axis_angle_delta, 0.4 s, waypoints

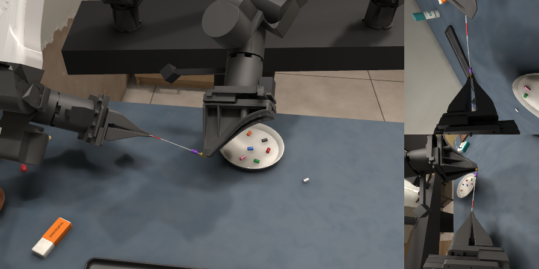R 443 -228 71, -15 86 -49, 64 -30 -71, 0. L 497 -128 88, 80 -14 -59, -51 35 -78, 5. Camera 913 -154 525, -72 3 -70, 3 100 1

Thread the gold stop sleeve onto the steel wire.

right position: 0.0 0.0 0.0
left position: -0.7 -1.0 -0.1; rotation: -0.51 0.45 -0.73 4.0; gripper: 0.0
